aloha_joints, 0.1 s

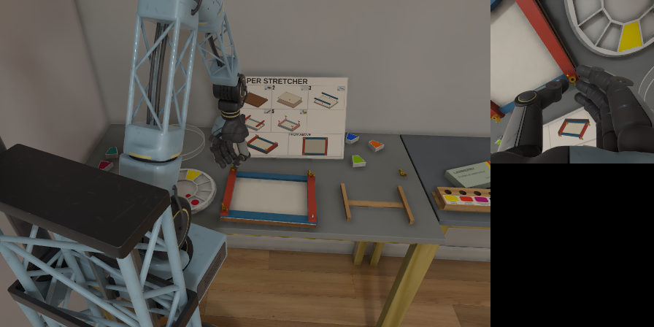R joints -2 21 3 128 -3 31 -67, 550 43 87, 0 -1 -100, 27 96 0, 12, tips 0 -19 176, 30 16 178, 0 16 179, -30 16 179. Torso joints 448. Base. Camera -348 -398 864, 72 31 -62, 40 -92 0
[-0.039, 0.367, 0.059, 2.241, -0.052, 0.532, -1.161, 0.08, 0.000, -0.019, 0.176, 0.030, 0.016, 0.178, 0.000, 0.016, 0.179, -0.030, 0.016, 0.179, 0.448, 0.000, 0.000, 0.000]

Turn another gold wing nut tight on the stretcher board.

[-0.004, 0.389, 0.099, 2.239, -0.081, 0.521, -1.291, 0.07, 0.000, -0.018, 0.177, 0.030, 0.016, 0.178, 0.000, 0.016, 0.179, -0.030, 0.015, 0.178, 0.448, 0.000, 0.000, 0.000]
